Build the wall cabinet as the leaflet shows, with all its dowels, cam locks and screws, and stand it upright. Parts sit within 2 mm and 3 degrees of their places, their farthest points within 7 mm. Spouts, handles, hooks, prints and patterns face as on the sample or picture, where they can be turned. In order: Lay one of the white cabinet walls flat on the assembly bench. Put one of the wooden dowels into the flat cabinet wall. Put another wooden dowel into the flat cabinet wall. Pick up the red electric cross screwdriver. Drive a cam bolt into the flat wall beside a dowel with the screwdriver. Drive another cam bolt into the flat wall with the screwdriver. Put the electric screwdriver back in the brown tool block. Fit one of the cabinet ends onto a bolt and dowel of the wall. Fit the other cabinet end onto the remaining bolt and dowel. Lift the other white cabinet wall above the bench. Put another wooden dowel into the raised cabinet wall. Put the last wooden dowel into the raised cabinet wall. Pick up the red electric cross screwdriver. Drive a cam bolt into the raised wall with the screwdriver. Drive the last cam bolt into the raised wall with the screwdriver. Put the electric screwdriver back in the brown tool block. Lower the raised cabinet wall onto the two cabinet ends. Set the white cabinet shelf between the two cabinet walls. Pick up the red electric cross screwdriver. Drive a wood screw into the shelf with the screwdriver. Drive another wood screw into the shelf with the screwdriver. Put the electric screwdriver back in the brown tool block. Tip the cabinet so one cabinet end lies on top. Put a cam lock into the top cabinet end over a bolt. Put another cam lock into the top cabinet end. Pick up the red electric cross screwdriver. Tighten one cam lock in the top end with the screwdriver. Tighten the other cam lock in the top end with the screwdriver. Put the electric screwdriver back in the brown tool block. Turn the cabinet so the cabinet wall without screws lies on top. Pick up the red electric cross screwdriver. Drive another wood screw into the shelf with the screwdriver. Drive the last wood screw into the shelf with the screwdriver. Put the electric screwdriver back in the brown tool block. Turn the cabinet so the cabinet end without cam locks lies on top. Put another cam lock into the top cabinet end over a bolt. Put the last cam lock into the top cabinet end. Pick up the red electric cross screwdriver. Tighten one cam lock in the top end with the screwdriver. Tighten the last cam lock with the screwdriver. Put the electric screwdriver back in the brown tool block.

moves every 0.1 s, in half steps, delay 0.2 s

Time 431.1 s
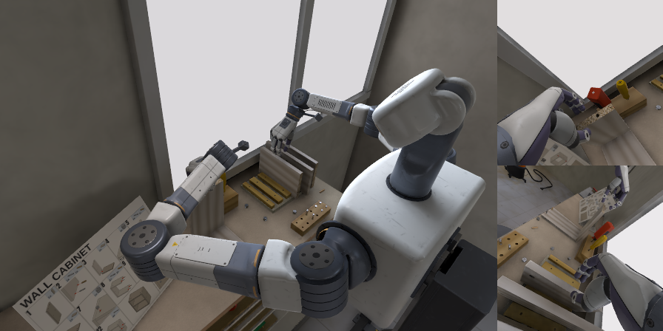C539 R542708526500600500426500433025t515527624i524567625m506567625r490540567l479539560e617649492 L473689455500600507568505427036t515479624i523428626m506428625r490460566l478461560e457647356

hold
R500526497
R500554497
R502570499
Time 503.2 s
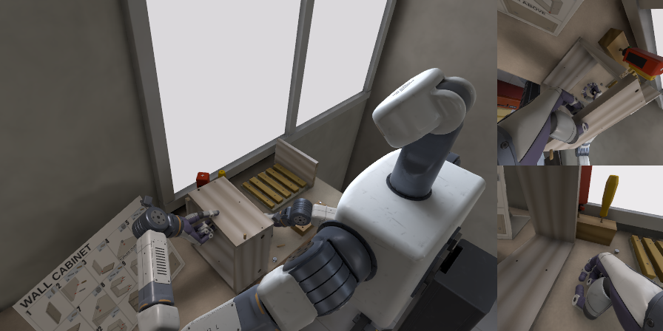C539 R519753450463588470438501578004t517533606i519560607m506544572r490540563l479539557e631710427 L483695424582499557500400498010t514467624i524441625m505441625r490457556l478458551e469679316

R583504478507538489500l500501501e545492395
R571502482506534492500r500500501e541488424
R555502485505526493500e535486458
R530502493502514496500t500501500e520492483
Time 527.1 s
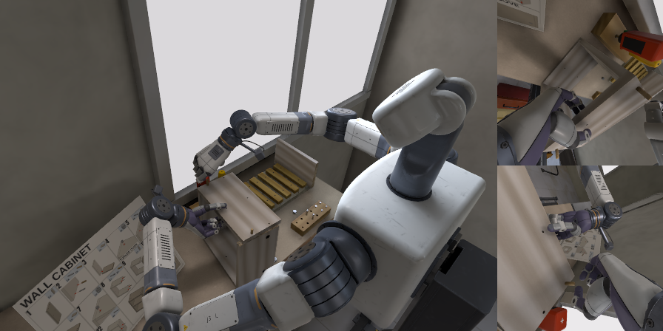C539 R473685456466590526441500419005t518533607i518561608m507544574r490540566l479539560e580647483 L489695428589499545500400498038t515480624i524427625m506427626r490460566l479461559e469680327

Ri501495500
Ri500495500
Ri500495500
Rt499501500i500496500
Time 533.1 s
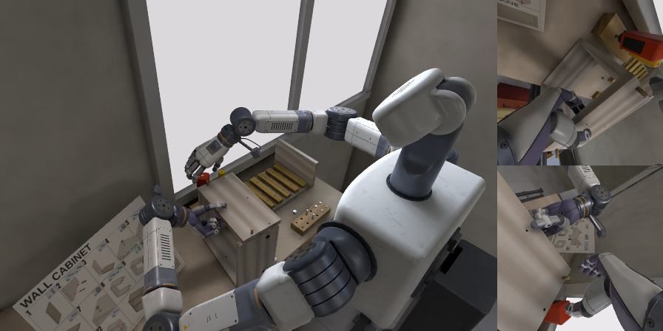C539 R472685461474594523425495434071t515505625i521592625m504591625r488590622l472590609e580646483 L488695429589499545500400498038t515480624i524427625m506427626r490460566l479461559e469680327

R492516528485536494500t500499500i500501500m500499500e496500498
R493516529485536494500t500512499i500496500m500498500e496500498
R493516529485536494500t500501500i500499500m500499500e496498498
R492518528485536494500t500509500i500493500m500496500
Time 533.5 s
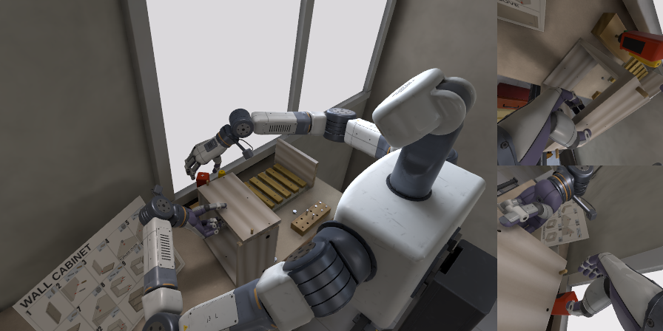C539 R470688466483597518411493456064t515508625i521587626m504587625r488586622l472588609e580647483 L488695428589499545500400498038t515480624i524427625m506427626r490460566l479461559e469680327

R492516528485536494500t500494500i500501500m500499500
R493516529485536494500
R493516529485536494500
R493516529485536494500
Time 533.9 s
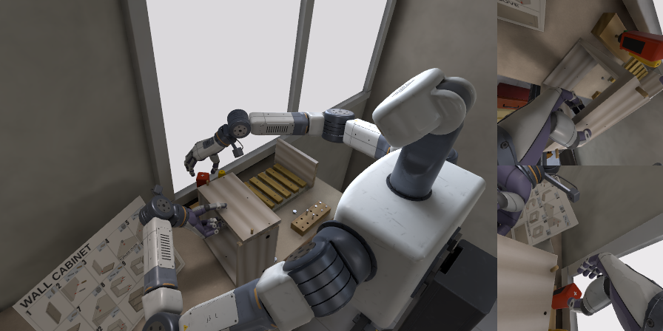C539 R469691472491599510402493480056t515513625i521583626m504585625r488586622l472588610e578647482 L488695428589499545500400498038t515480624i524427625m506427626r490460566l479461559e469680327

R493516529485536494500
R495512522489528496500
hold
hold
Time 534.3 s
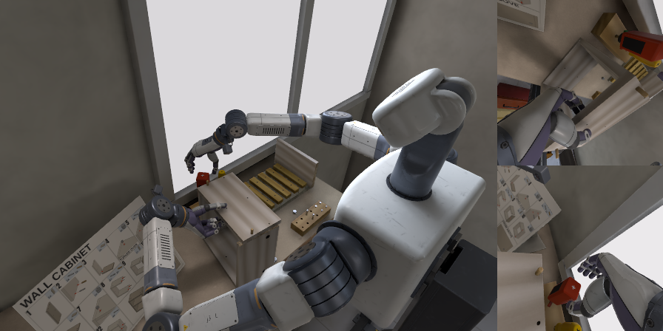C539 R468695477496600501400496505062t515508624i521585626m504585625r488586622l472588610e576649481 L488695428589499545500400498038t515480624i524427625m506427626r490460566l479461559e469680327

R500500500
hold
R500508500
R496534498502502499500
R495564497502504496500
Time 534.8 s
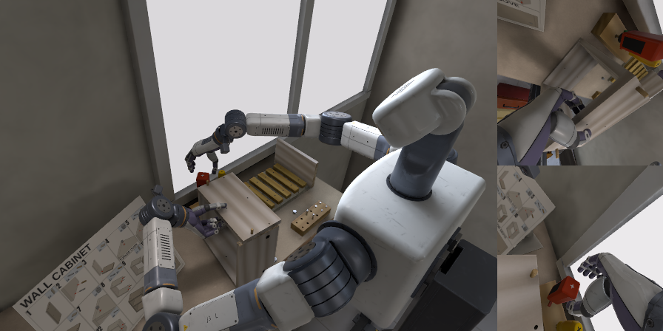C539 R468695478496600501400496508062t515508624i521585626m504585625r488586622l472588610e576649480 L488695428589499545500400498038t515480624i524427625m506427626r490460566l479461559e469680327

R496586495
R496588498e496534483
R500574500
R500550500
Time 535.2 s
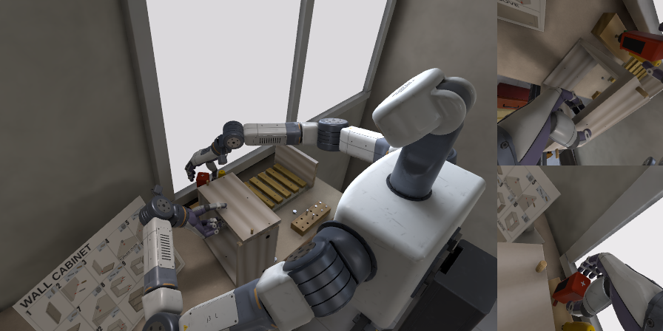C539 R467708477498600501401498510062t515508624i521585626m504585625r488586622l472588610e574653478 L488695428589499545500400498038t515480624i524427625m506427626r490460566l479461559e469680327

R500530500
R500520500
R500518500
R500516500
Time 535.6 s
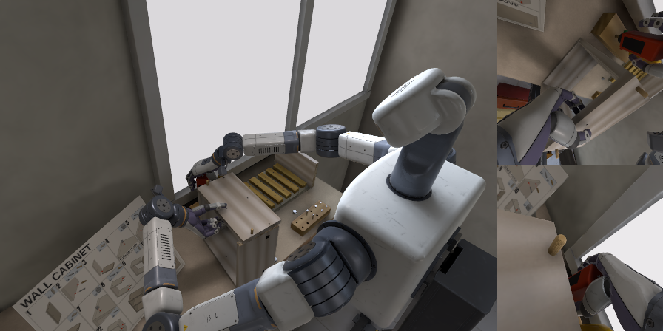C539 R467717477498600501401498510062t515508624i521585626m504585625r488586622l472588610e574658476 L488695429589499545500400498038t515480624i524427625m506427626r490460566l479461559e469680327

hold
hold
Ri500499500m500499500r500499500
Ri500495500m500495500r500495500l500497500
hold
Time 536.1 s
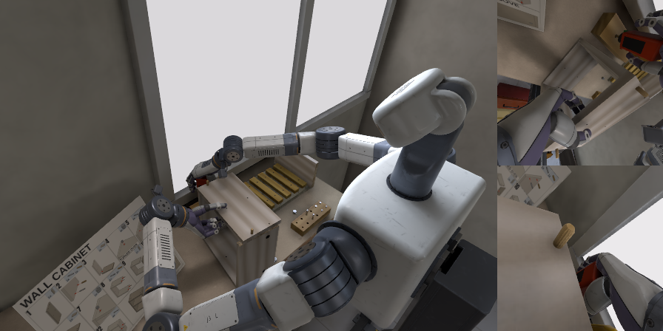C539 R467719477498600501401498510062t515508624i521585626m504585625r488586622l472588610e574659475 L489695428589499545500400498038t515480624i524427625m506427626r490460566l479461559e469680327

Ri500495500m500495500r500495500l500497499
Ri500495500m500495500r500495500l500497499
Ri500495500m500495500r500495500l500496500
Ri500495500m500495500r500495500l500494500
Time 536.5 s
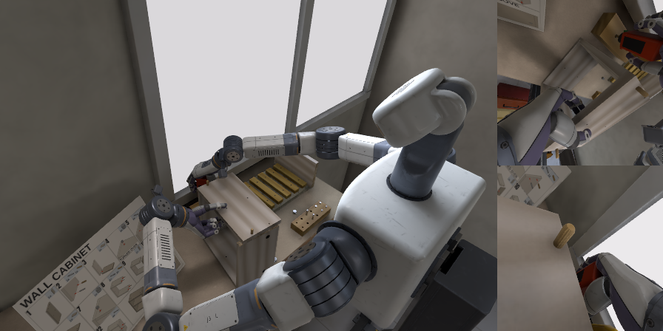C539 R467719477498600501401498510056t515508624i521580626m504579625r488580622l472584609e574659475 L488695428589499545500400498038t515480624i524427625m506427626r490460566l479461559e469680327

Ri500495500m500495500r500495500l500494500
Ri500494500m500495500r500495500l500495500
Ri500494500m500495500r500495500l500494500
Ri500497500m500499500r500495500l500494500
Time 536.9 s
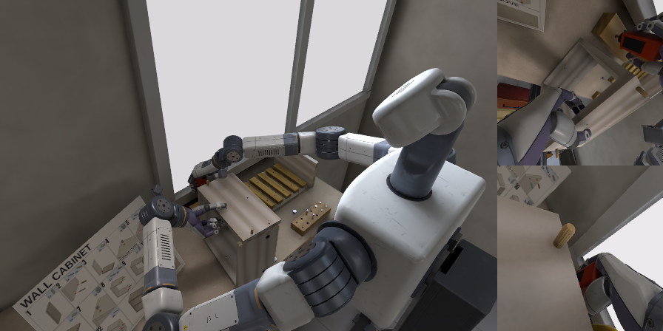C539 R467719477498600501401498510050t515508624i521573626m504573625r488574622l472577609e574659475 L488695428589499545500400498038t515480624i524427625m506427626r490460566l479461559e469680327

Rt500517499i500493499m500497499r500495500l500493500
Rt502531495i499487496m500493497
Rt503537491i499481494m500489496
Rt502528493i499479493m500488496r500498500
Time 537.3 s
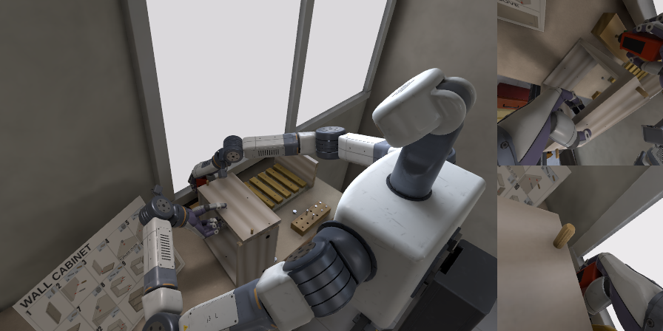C539 R467719477498600501401498510040t515516624i521571626m504571625r488568622l472570609e574659475 L488695428589499545500400498038t515480624i524427625m506427626r490460566l479461559e469680327

Rt502532491i499474492m501483495r500494498l500495500
hold
Rr500494498
Rt502533490r501496499
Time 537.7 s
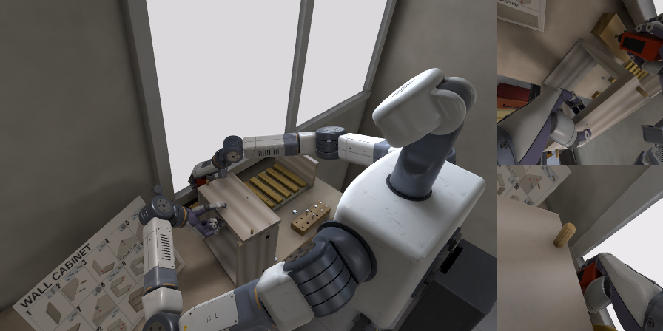C539 R467719477498600501401497510036t515519624i520570625m504570625r487566621l472566609e574660475 L488695428589499545500400498038t515480624i524427625m506427626r490460566l479461559e469680327

hold
R503500500
R503488500
R500476500
R500462500
R500454500
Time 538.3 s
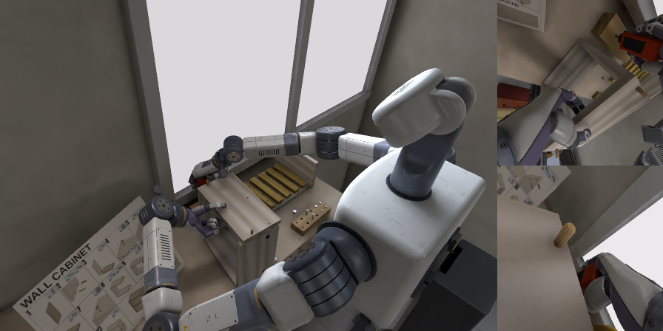C539 R467719477498600502401497510036t516519624i520569626m504570626r488565621l472563609e574660475 L488695428589499545500400498038t515480624i524427625m506427626r490460566l479461559e469680327

R502454499
R502450499
R500448500
R503444500
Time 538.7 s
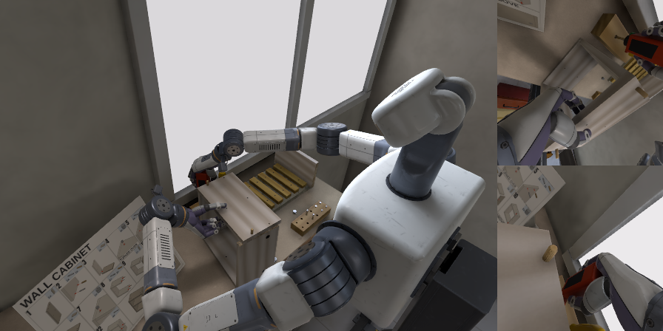C539 R467712477498600501401497510036t516518624i520569626m504569626r488565621l472563609e574656477 L488695429589499545500400498038t515480624i524427625m506427626r490460566l479461559e469680327

R521440503499492498500e518468522
R542438509500484500500e540470532
R571458516500472500500e566486539
R592482520499464498500t500534490e586500538
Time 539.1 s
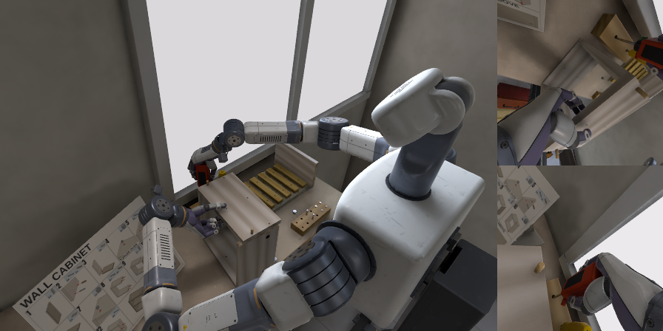C539 R468702477498600501400498509036t516518624i520569626m504569626r488565621l472563609e576652479 L488695429589499545500400498038t515480624i524427625m506427626r490460566l479461559e469680327

R606498524499458498500e593508534
R607498525497456500500e594506528
R606500524497456500500e593506521
R606500524497458500500e587504516
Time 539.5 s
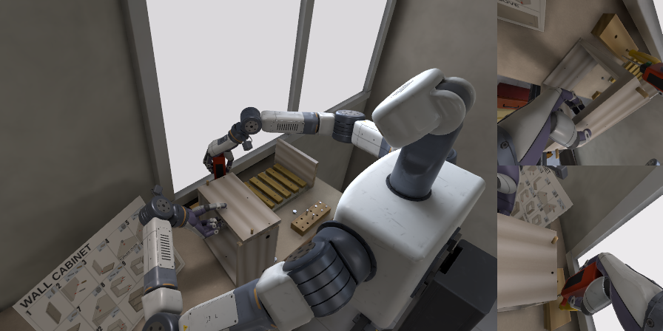C539 R484696481498600501401498487036t516518624i520569626m504569626r488565621l472563609e591650487 L488695429589499545500400498038t515480624i524427625m506427626r490460566l479461559e469680327

R604500522497458500500e580502512
R606500524497456500500e576502507
R604498525497456500500e571500504
R604500522497456500500e567498502
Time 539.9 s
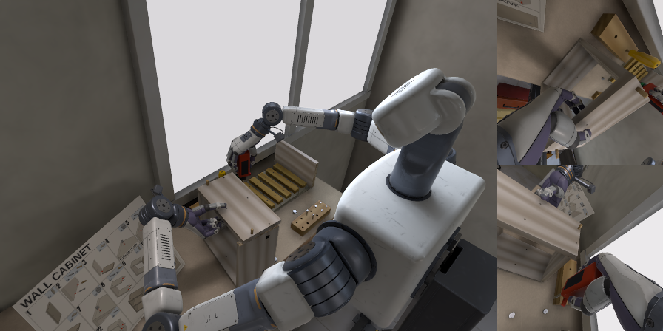C539 R505697486497600499409497459036t516518624i520569626m504569626r488565621l472563609e608651490 L488695429589499545500400498038t515480624i524427625m506427626r490460566l479461559e469680327

R605500519497458500500
R604500515497458500500
R602500504500458500500
R599500491500456500500
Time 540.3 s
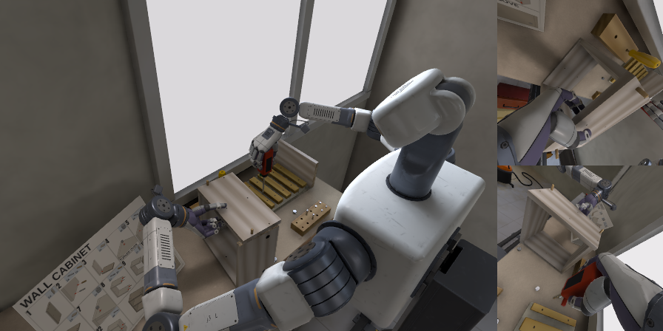C539 R525697490497600497425496435036t516518624i520569626m504569626r488565621l472563609e621651491 L488695429589499545500400498038t515480624i524427625m506427626r490460566l479461559e469681327

R596502475499456498500
R594502463497456500500
R592504452497458500500e559484490
R590502446497458500500
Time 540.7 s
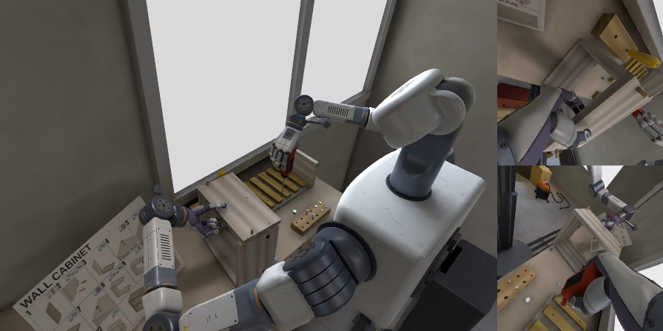C539 R545697489498600496446496416036t515518624i520569626m504569626r488565621l472563609e633650490 L488695429589499545500400498038t515480624i524427625m506427626r490460566l479461559e469680327

R589502441499458498500
R585506442499460498500
R568510454499468498500
R545514470499478498500
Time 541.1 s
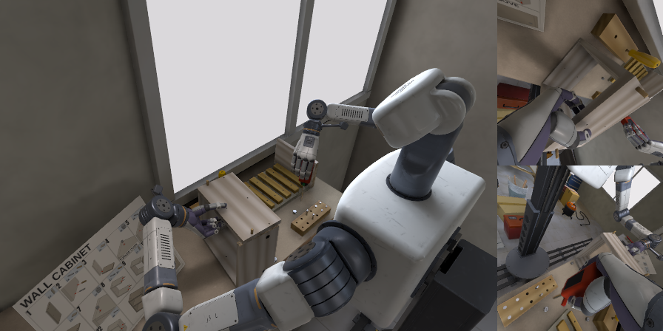C539 R562697479499600495473495404036t515518624i520569626m504569626r488565621l472563609e644648487 L488695429589499545500400498038t515480624i524427625m506427626r490460566l479461559e469680327

R521512485t499533489r500497499
R506506495499496498500
hold
hold
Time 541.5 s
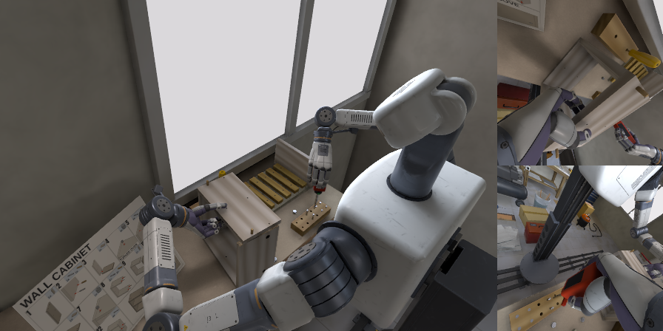C539 R573700472500600495489495401036t515518624i520569626m504569626r488565621l472563609e650647485 L489695428589499545500400498038t515480624i524427625m506427626r490460566l479461559e469680327

hold
R502506496t502534490i501477492
R505516493
R505520493
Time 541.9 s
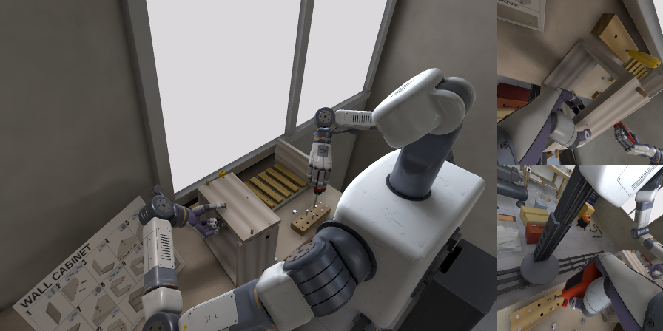C539 R573700472500600494489494401036t513518624i520568626m504569626r487565621l472563609e650647485 L488695429589499545500400498038t515480624i524427625m506427626r490460566l479461559e469680327

R503518497
R500512500
R500510500t504534490i497478492m499484494r500499500
hold
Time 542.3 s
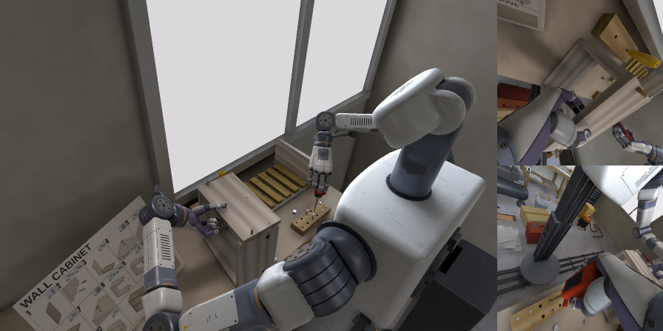C539 R573704471500600494489494401036t513518624i523568626m505569626r488563621l472563609e650648485 L488695429589499545500400498038t515480624i524427625m506427626r490460566l479461559e469680327

R499502498
R499500498
hold
hold
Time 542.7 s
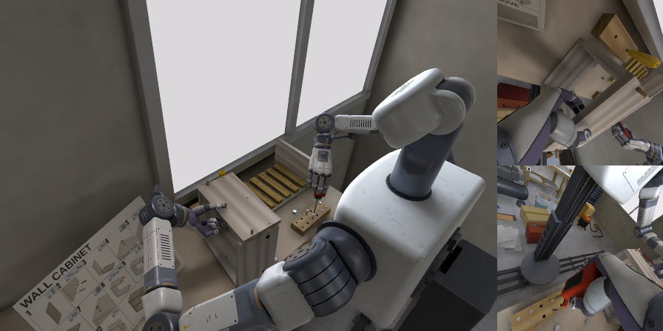C539 R573705471500600494489494401036t514518624i522568626m503569626r487563621l472563609e650648485 L488695429589499545500400498038t515480624i524427625m506427626r490460566l479461559e469680327

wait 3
Rt505534490
R502496499
hold
hold
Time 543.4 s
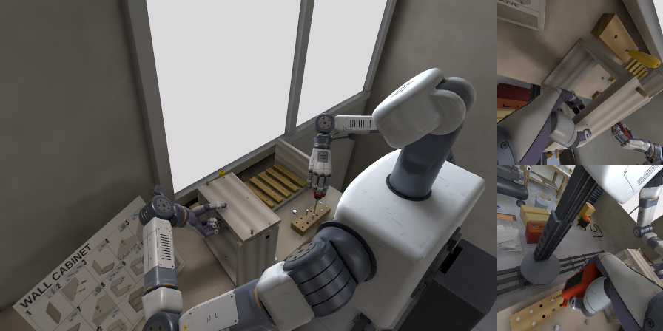C539 R573705471500600494489494401036t514518624i522568626m503569626r487563621l472563609e650648485 L488695429589499545500400498038t515480624i524427625m506427626r490460566l479461559e469680327

R500498500
hold
R497498500
R494498502
R493498504
R494498502
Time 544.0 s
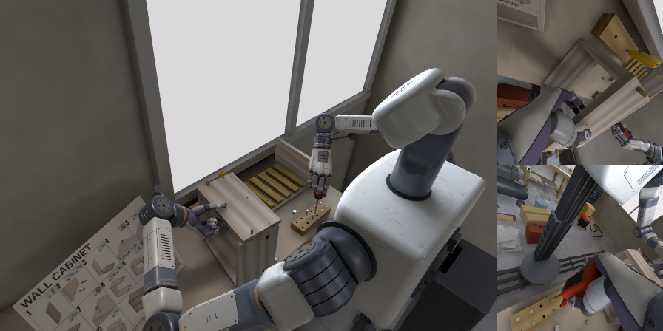C539 R573705471500600494489494401036t516517624i522568626m503569626r487562621l472563609e650648485 L488695429589499545500400498038t515480624i524427625m506427626r490460566l479461559e469680327

hold
hold
hold
R502498499
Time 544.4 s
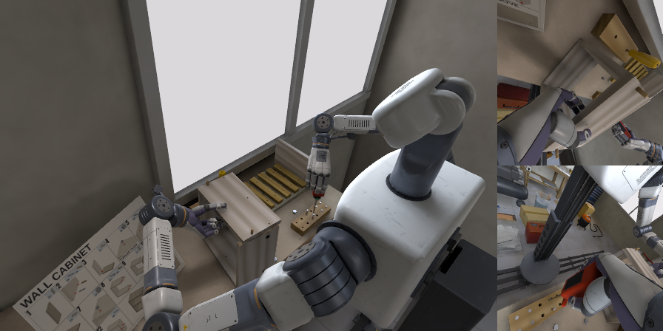C539 R572705472500600494489494401036t516517624i522568626m503569626r487562621l472563609e649649485 L488695429589499545500400498038t515480624i524427625m506427626r490460566l479461559e469680327

R502500499
hold
R500502500
R500502500
R500504500
Rt502535490i498477491m501485493r500501501
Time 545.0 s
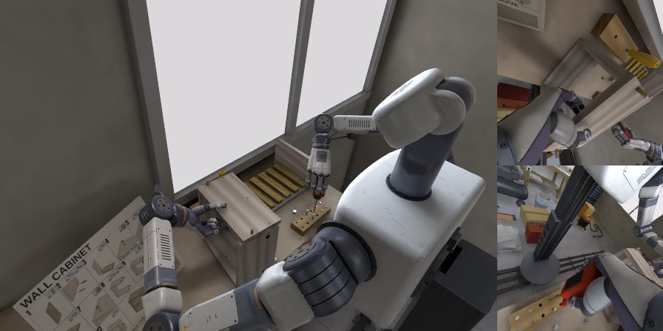C539 R572706472500600494489494401036t516517624i522568626m503569626r487562621l472563609e649649485 L488695429589499545500400498038t515480624i524427625m506427626r490460566l479461559e469680327

R500502500
R500504500
Rr501499500
R501502502
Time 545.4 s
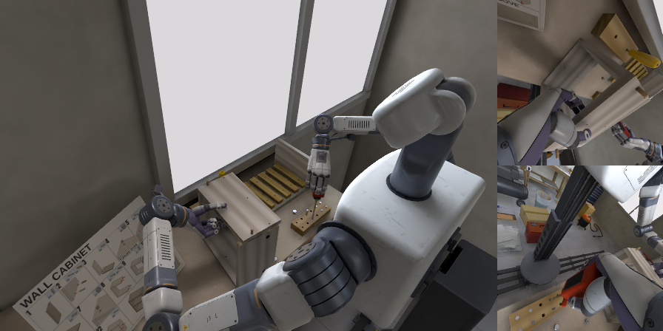C539 R572706472500600494489494401036t515517624i520568626m504568626r487562621l472563609e649649485 L488695428589499545500400498038t515480624i524427625m506427626r490460566l479461559e469680327

hold
hold
R500502500498500501500
hold
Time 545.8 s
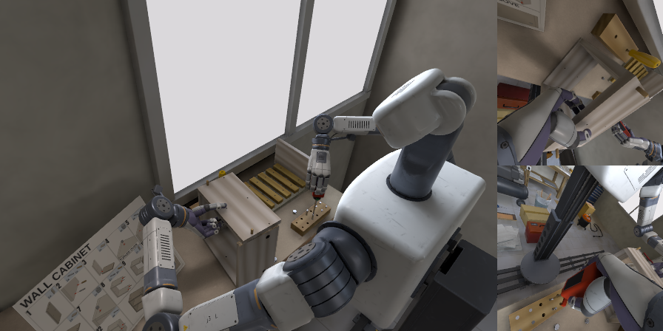C539 R572707472500600494489494401036t515517624i520568626m504568625r487562621l472563609e649649485 L488695428589499545500400498038t515480624i524427625m506427626r490460566l479461559e469680327

hold
hold
hold
R500500500
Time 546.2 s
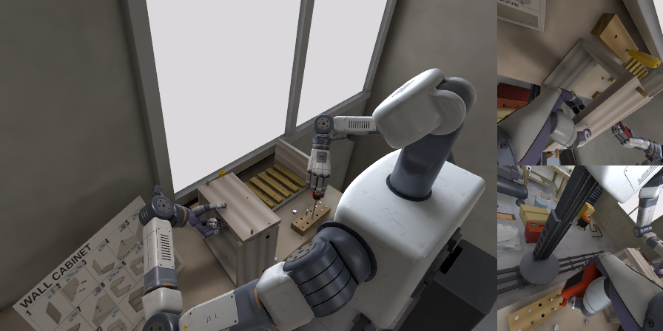C539 R572707472499600494489494401036t515517624i520568626m504568625r487562621l472563609e649649485 L488695428589499545500400498038t515480624i524427625m506427626r490460566l479461559e469680327

R500498500
R500496500
R500492500
R500486500
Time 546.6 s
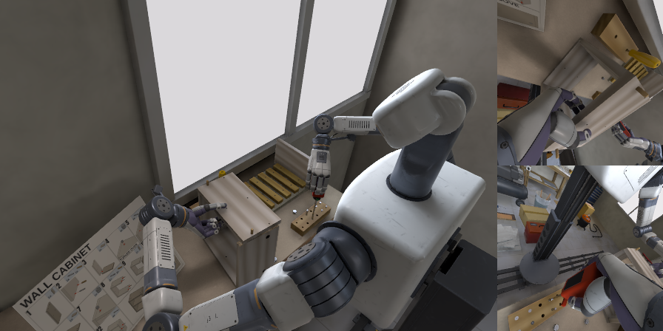C539 R572706472500600493489493401036t515517624i520568626m504568625r487562621l472563609e649649485 L488695428589499545500400498038t515480624i524427625m506427626r490460566l479461559e469680327

R500480500t501535490
R500476497
R500470497
R500466500
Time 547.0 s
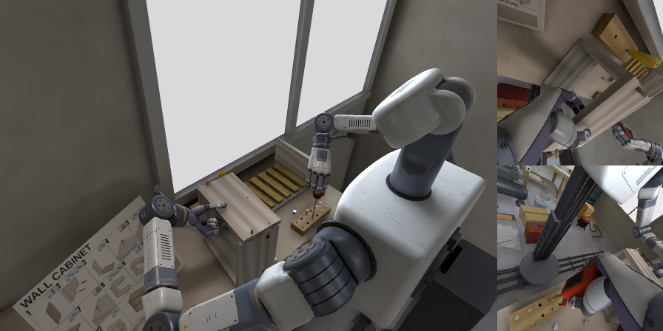C539 R572705472500600494489494401036t515517624i520568626m504568625r487562621l472563609e650649485 L488695429589499545500400498038t515480624i524427625m506427626r490460566l479461559e469680327

R498466501
R500470500
R502480499
hold
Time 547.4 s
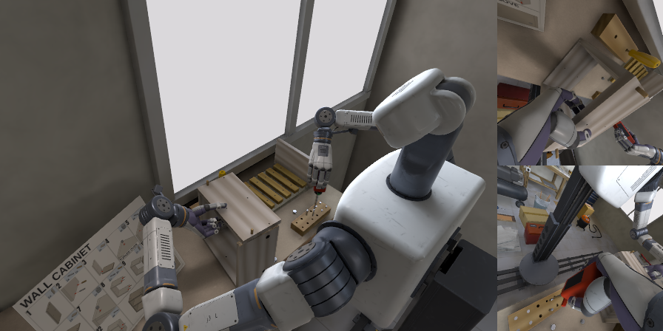C539 R572699472500600494489494401036t515517624i520568626m504568625r487562621l472563609e650647485 L488695429589499545500400498038t515480624i524427625m506427626r490460566l479461559e469680327

hold
hold
R482474481500506500500e494490505 Lt500496500i500504500m500505500
R465450461500512500500
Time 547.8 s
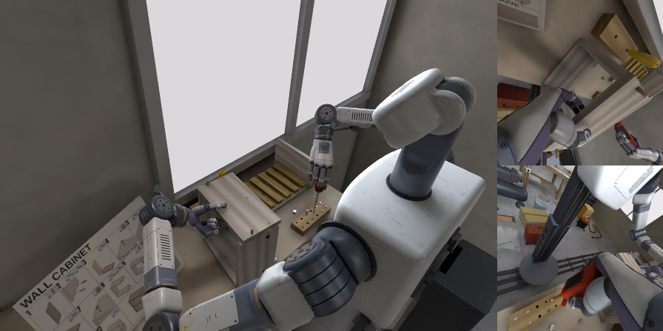C539 R573697472500600493489493401036t515517624i520568626m504568625r487562621l472563609e650646485 L488695429589499545500400498038t515480624i524427625m506427626r490460566l479461559e469680327

R451426444501518502500 Lt500496500i500504500m500505500
R446418435500522500500 Lt499500500i499500500m500501499
R442412431498522501500 Lt500493499i499503500m500504499r500500499l500500499
R441414432498522501500 Lt500498500i500502500m500501500r500500501l500500501
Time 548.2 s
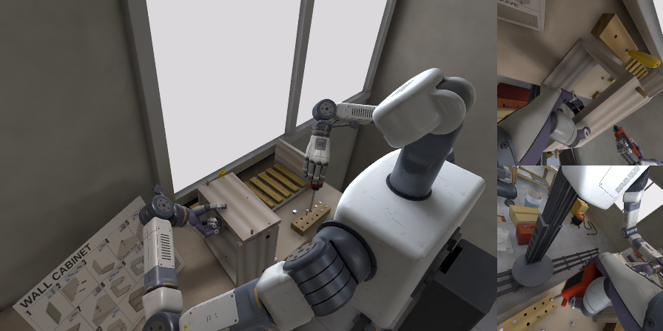C539 R566687464499600494480494402036t515517624i520568626m504568625r487562621l472563609e648645487 L488695429589499545500400498029t515476624i524431625m506432625r490460566l479461559e469680327

R441414432498522501500 Lt501492498i500504499m500504499r500500499l500500499
R441412432500522500500e440474522 Lt500502500i501500500m500499500r500500501l500500501
R441412432500524500500 Lt500502501
R441414432500524500500 Li500499501m500498501
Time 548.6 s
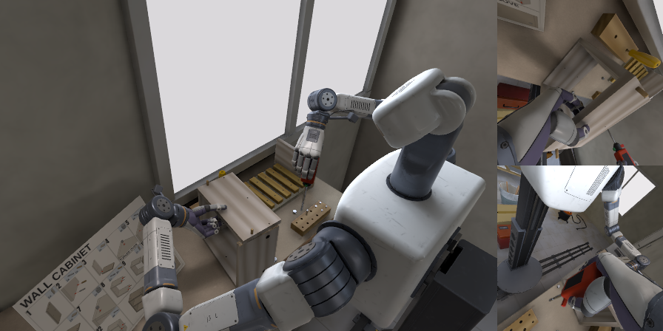C539 R554670451498600494466493406036t515517624i520568626m504568625r487562621l472563609e639643490 L488695429589499545500400498021t516470623i523434625m506435624r490460565l478461559e469680327

R442414434498522501500
R444414432498522501500
R442412431498522501500t500534490
R442412431500524500500
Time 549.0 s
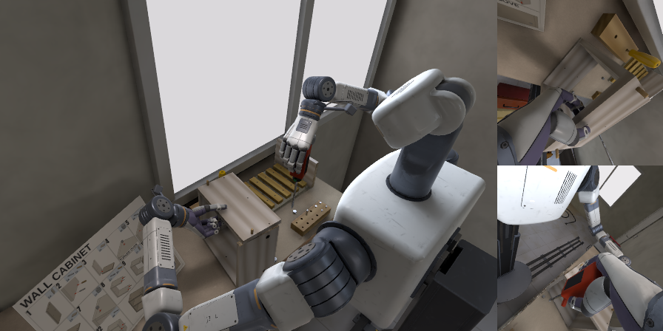C539 R543653438497600494452494412036t515517624i520568626m504568625r487562621l472563609e624637493 L488695428589499545500400498026t515474624i524433626m506433625r490460566l478461560e469680327

R441414432500524500500e413428492
R442424434500524500500e418428485
R447476440500524500500e437458487
R458532449498524501500e457488489
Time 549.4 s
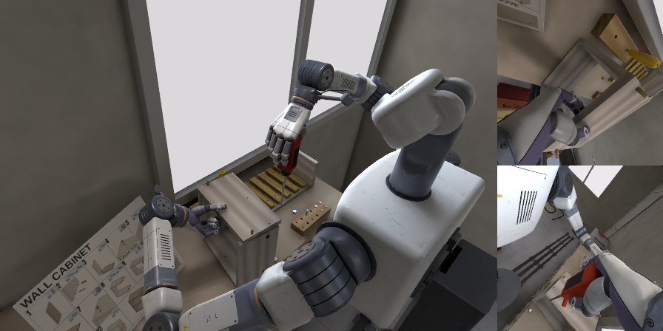C539 R531636424496600495439494421036t514517624i520568626m504569625r487562622l472563609e606625493 L488695429589499545500400498026t515474624i524433626m506433625r490460566l478461560e469681327

R474564469498518501500e482514497
R490558488498510501500e498518501
R499536498e504514502
Re504508502
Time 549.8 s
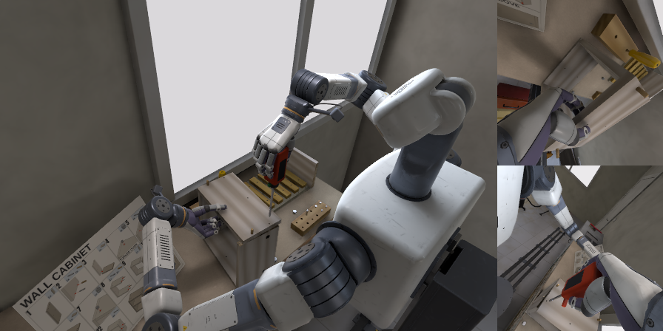C539 R523642415496600495429494430036t514517624i520568626m504569625r487562622l472563609e596620491 L488695428589499545500400498026t515474624i524433626m506433625r490460566l478461560e469680327

hold
hold
hold
hold
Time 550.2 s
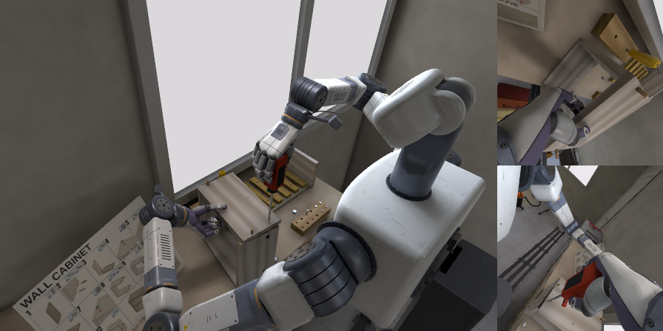C539 R523645415495600495428493431036t514517624i520568626m504569625r487562622l472563609e597622491 L488695429589499545500400498026t515474624i524433626m506433625r490460566l478461560e469681327

hold
R501500502 L503500500
R501500502
hold
hold
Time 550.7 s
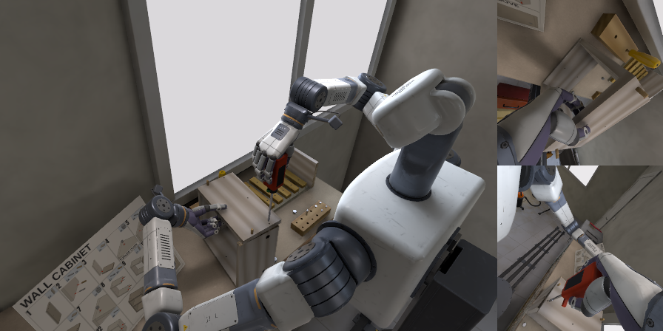C539 R523645416495600495428493431036t514517624i520568626m504569625r487562622l472563609e597622491 L488695429589499545500400498026t515474624i524433626m506433625r490460566l478461560e469680327

R500500497t502534490i500476491m501484493
R502504496
R503506495
R502504496
hold
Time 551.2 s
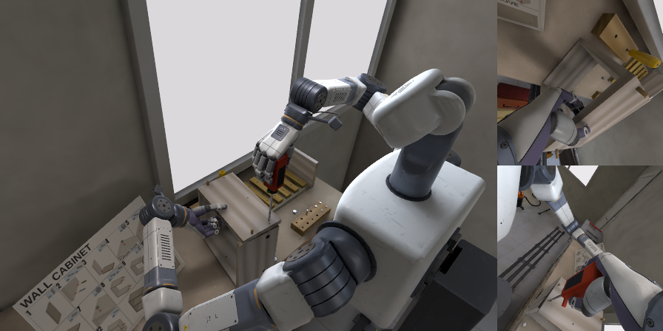C539 R523646415495600495428493431036t514517624i521568626m504569625r487562622l472563609e597623492 L489695429589499545500400498026t515474624i524433626m506433625r490460566l478461560e469681327

hold
hold
R500498500
hold
R500500500
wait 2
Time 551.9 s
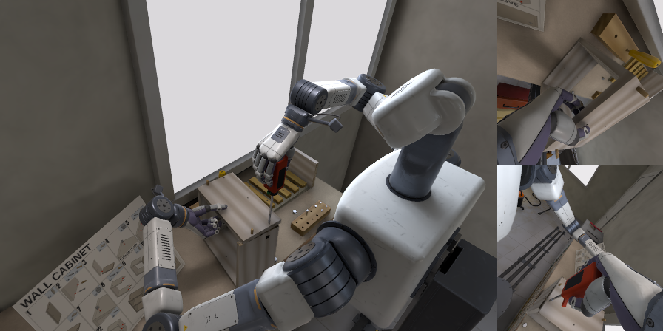C539 R524646415495600495428493431036t514517624i521568626m504569625r488562622l472563609e597623492 L489695429589499545500400498026t515474624i524433626m506433625r490460566l478461560e469681327

Rt503534490
R500500500
hold
R500500500
hold
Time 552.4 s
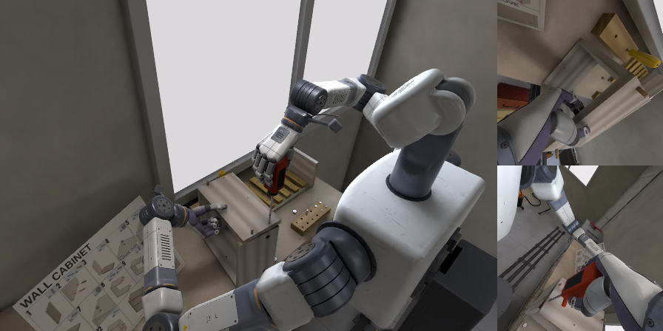C539 R523647415495600495428493431036t515517624i521568626m504569625r488562622l472563609e597623492 L489695429589499545500400498026t515474624i524433626m506433625r490460566l478461560e469681327

R500500500
hold
hold
hold
